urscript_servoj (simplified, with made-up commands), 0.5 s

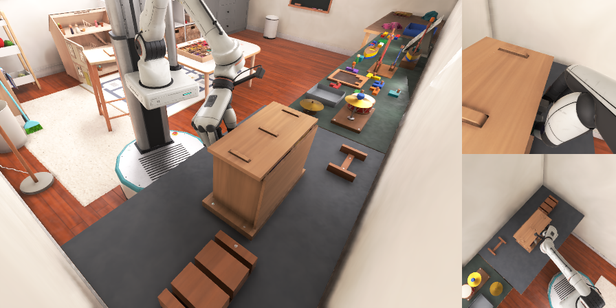R joints -2 28 91 -63 49 106, 789 -76 150, 38 11 -92, 24 -97 -1, 3, tips 22 49 177, 23 82 178, 10 64 90, -14 60 81, -31 59 73. Torso joints 416. Base. Camera 1220 -412 632, -58 48 -66, 59 81 6
servoj([-0.0366, 0.4896, 1.5894, -1.0941, 0.8596, 1.8440])
rq_move(250)
set_thumb([0.022, 0.049, 0.177])
set_index([0.023, 0.082, 0.178])
set_middle([0.010, 0.064, 0.090])
set_ring([-0.014, 0.060, 0.081])
set_little([-0.031, 0.059, 0.073])
set_torso([0.416])
set_base([0.000, 0.000, 0.0000])

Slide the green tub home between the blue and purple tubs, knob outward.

servoj([-0.0359, 0.4881, 1.5862, -1.0914, 0.8630, 1.8369])
rq_move(247)
set_thumb([0.022, 0.048, 0.177])
set_index([0.023, 0.083, 0.178])
set_middle([0.009, 0.064, 0.090])
set_ring([-0.014, 0.061, 0.080])
set_little([-0.030, 0.059, 0.073])
